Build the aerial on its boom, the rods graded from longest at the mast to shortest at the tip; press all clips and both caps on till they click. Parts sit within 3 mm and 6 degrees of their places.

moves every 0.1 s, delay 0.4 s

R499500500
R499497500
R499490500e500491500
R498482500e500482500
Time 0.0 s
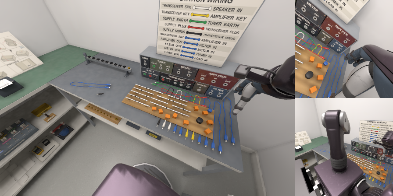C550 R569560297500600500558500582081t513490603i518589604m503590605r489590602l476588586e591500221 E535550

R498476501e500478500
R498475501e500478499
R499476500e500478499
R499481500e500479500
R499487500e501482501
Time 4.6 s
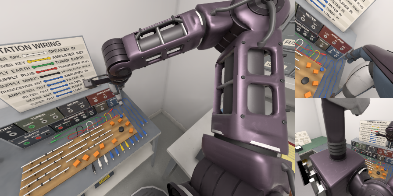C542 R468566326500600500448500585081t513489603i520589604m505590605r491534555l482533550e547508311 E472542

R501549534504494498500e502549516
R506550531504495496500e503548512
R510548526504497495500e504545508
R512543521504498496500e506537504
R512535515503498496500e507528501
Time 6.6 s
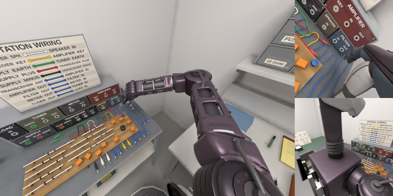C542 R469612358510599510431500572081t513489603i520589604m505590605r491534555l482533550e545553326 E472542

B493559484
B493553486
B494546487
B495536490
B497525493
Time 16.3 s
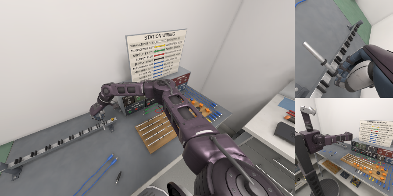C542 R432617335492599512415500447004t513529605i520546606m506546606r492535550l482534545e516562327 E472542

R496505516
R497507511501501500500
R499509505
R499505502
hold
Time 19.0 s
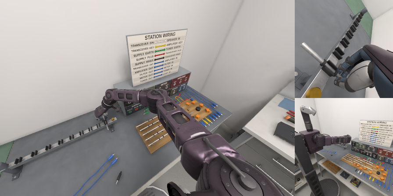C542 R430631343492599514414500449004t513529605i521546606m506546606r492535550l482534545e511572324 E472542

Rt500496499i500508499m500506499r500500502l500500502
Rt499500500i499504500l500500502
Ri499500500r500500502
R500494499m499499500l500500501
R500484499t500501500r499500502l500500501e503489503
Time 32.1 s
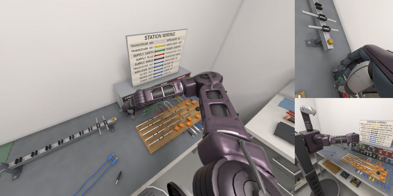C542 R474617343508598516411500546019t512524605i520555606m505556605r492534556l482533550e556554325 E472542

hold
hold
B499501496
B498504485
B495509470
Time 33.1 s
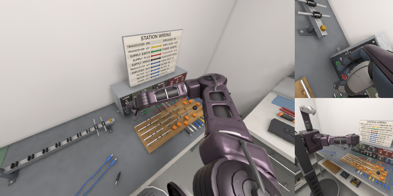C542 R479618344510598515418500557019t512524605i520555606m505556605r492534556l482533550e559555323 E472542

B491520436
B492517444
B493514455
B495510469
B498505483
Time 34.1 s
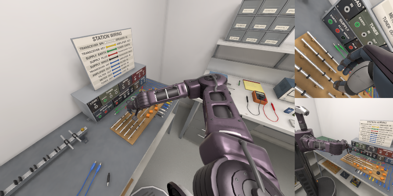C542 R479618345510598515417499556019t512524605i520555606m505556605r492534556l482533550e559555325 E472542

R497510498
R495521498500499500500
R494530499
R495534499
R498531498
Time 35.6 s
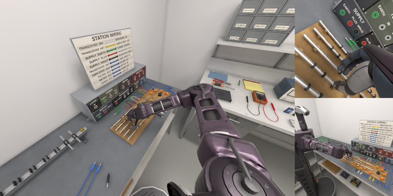C542 R477637344510598515417500556019t512524605i520555606m505556605r492534556l482533550e555566325 E472542

R499512499
R499509499t500506500i500493500m500495500
R500506499
R500504499t500506500i500492499m500495500
Rt500505500i500492499m500495500
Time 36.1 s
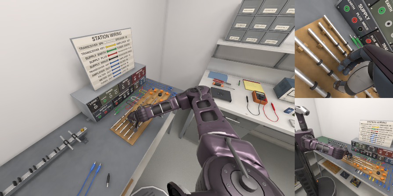C542 R477643345510598515417500556019t512524605i520555606m505556605r492534556l482533550e553569325 E472542

Rt500505500m500495500
Rt500500499i499499500m500495500
Rt501504499i498497499m500499500
Rt501509497i498494498m500498498r500500499l501500499
Rt501511497m500497498r500500497l501500498
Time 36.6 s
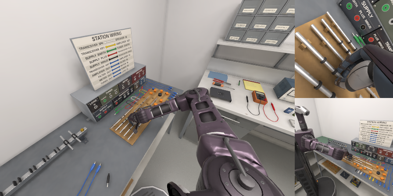C542 R477646345510598515417500556006t512530605i521547606m505549605r492534556l482533550e553571324 E472542

R500498499i499494498
R499490499l500500498
R499480499500499500500m500496498r500500498l500500498
R497469499500498500500r500500498
R494462499500496499500e502475503
R482459499500488499500r500500498l500501498e494470505
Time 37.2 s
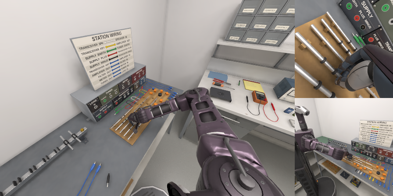C542 R477645345510598515417500556004t512531605i521546606m505548605r492534553l482533548e553571324 E472542

R469460500500479500500e483467507
R459468500500473500500
R453477498499469500500r500501499l500501499
R450487495499468500500
R450492494501468500500
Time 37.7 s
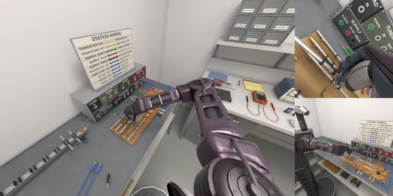C542 R472627345508598516410500544004t512531605i521546606m506548605r492533550l482534545e553561326 E472542

R451496492501469500500
R454499489500471500500r499501499
R460500488500474500500
R464500488500476501500
R469499488500480501500
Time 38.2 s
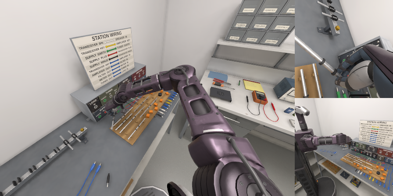C542 R446618344499598518401501489004t512531605i521546606m506548605r492534549l482535544e533549329 E472542

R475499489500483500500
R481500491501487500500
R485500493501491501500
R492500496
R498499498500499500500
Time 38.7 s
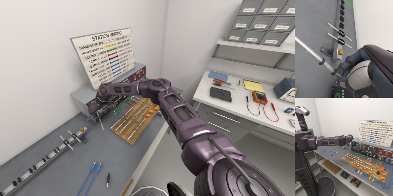C542 R427618338491598515415500448004t512531605i521546606m506547605r491535548l482535544e512561326 E472542

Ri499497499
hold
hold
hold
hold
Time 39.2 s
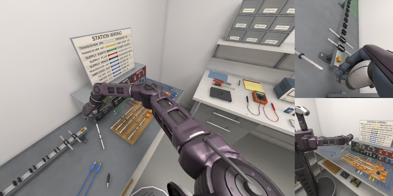C542 R422618336489598514421500439000t512536603i520543605m505545604r491535548l482535544e504564323 E472542

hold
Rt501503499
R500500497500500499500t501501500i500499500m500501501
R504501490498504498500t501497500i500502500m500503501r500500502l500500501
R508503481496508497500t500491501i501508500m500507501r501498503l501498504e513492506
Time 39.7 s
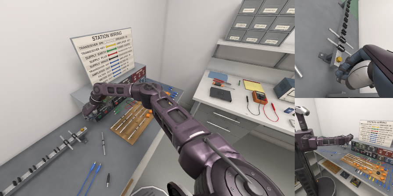C542 R422618336489598514421500439000t512536603i520543605m505545604r491535548l482535544e504564323 E472542

R514509474493511495500t500489501i501512500m500509500r500500504l500499503
R516517470491512495500t500491501i500510500m500507500r500500503
R514526475493511496500t500495500r500500503l500500501
R511533482495508497500l500500501
R506532489496505498500r500500502l500500501e502516498
R503529493l500500501e498514497
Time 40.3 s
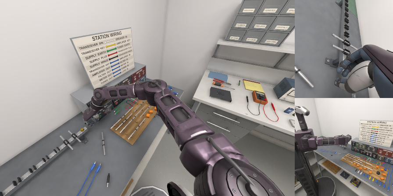C542 R426621328496600508414500449013t512527604i521552605m505553605r492534552l482534547e508562325 E472542

R500523496r500500501
R500516498
R500507499l501500501
hold
hold
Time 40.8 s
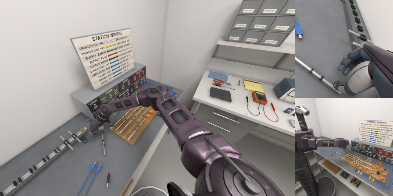C542 R430637321500600500409500459018t513524604i520555605m505555605r492534555l482534549e512568325 E472542

R499506498500501500500l500499501
R499512499
R499515499
R500513499
R500512499
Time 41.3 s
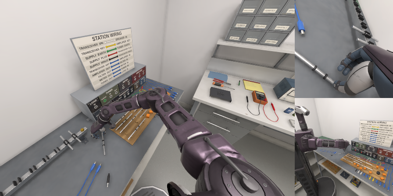C542 R430640321500600500409500459019t513524604i520555605m505555605r492534556l482533550e511571324 E472542

R500509499t500504500i500496500m500496500
R500506498
R499504499t500504500i500496500m500495500
Rt500504500i500495500m500495500
Rm500495500
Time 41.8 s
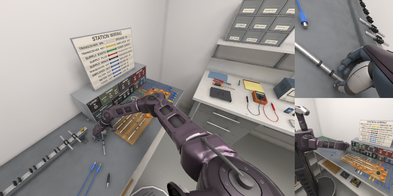C542 R430648321500600500409500459018t513524604i520555605m505555605r492534556l482533550e510576322 E472542

Rt500504500i500495500m500495500
Rt500505500i500495500m500495500
Rt499500500m499500500
Rt500506498i499498499m500498499r500500499l500500499
R500500499t500509497i499498498m500497498r500500497l501500498
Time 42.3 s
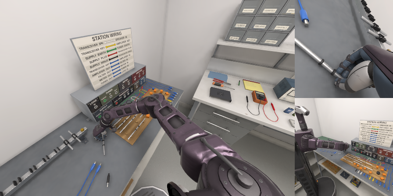C542 R430649321500600500409500460007t513528605i520548605m505547605r492534556l482533550e509578322 E472542

R500492499
R499481499t501510497i499496499m499495498l501500498
R500468499r500500498l500500498e503475508
R500459498r500500498l500500498
R500451499r500500498l500500498
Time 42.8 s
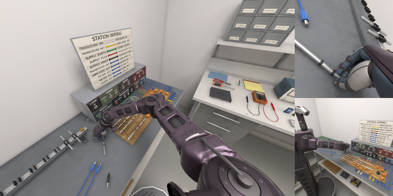C542 R430648321500600500409500460004t513529605i520546605m506546605r492534554l482533549e510578322 E472542

R502447503
R511458518500499500500m500496498r500500498l500501498
R519475532
R523488537500498500500e517499503
R523496534e514501502
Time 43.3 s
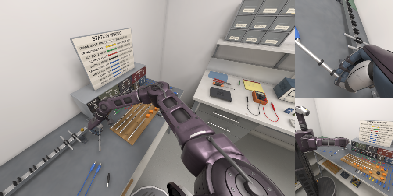C542 R430628321500600500409500460004t513530605i520546606m505546605r492534551l482533546e512565326 E472542

R521499528500499499500r500501499l500501499
R518500523500499499500
R513500517
R510500512
R505499505
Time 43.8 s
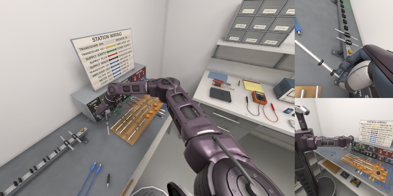C542 R441619338500600500410500457004t513530605i520546606m505545605r492534549l482534544e521561328 E472542

R501499501
hold
hold
R500500498
hold
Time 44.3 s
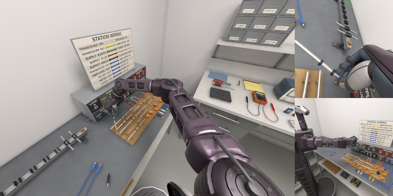C542 R447619345500600500410500457004t513530605i520546606m505545605r492535548l482535544e524563328 E472542

B500500503
B501501513
Rt500509497i499495498r499501500 B502503528
R498499499500499500500 B503505542
B503506554
B504507562
B504508568
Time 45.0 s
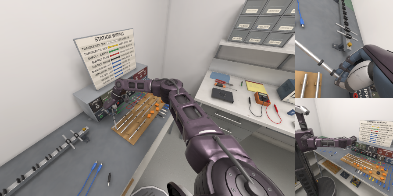C542 R446619345500600500410500457004t513530605i520546606m505545605r492535548l482535544e525563328 E472542

B504508571
B504508572
B504508568
B504507561
B503506552
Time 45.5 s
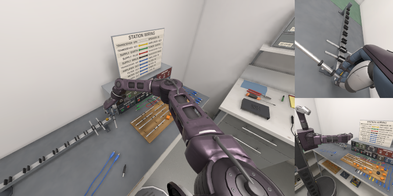C542 R447619345500600500410500456004t513529605i520546605m505545605r491535548l482535544e527563327 E472542

B502505541
B501503528
B501501513
hold
hold
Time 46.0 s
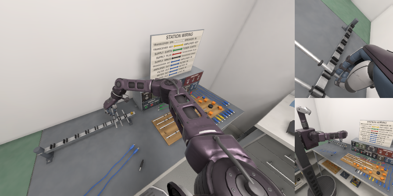C542 R447619345500600500410500456004t513529605i520546605m505545605r491535548l482535544e526563327 E472542

hold
hold
R499501507498498499500
R500503515496496498500
R500506514497496498500
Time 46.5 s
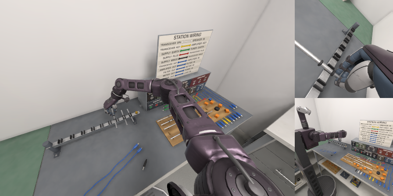C542 R447619345500600500410500456004t513529605i520546605m505545605r491535548l482535544e524563328 E472542

R500508508498497498500
R501506502
hold
R500499499
hold
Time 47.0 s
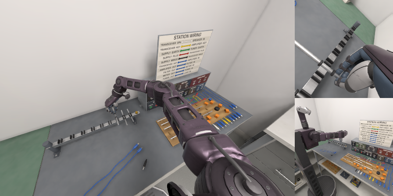C542 R447621350502600495412500452004t513529605i520546605m505545605r491535548l482535544e517565326 E472542

R499500499
R499504499502502501500
R500508498503504501500
R501510498
R500510498
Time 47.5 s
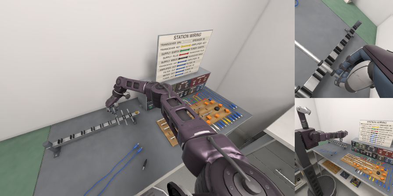C542 R447622351503600495413500451004t513529605i520546605m505545605r491535548l482535544e515567326 E472542

R499509498
R499508499
R500507499
R500506499
R500505498
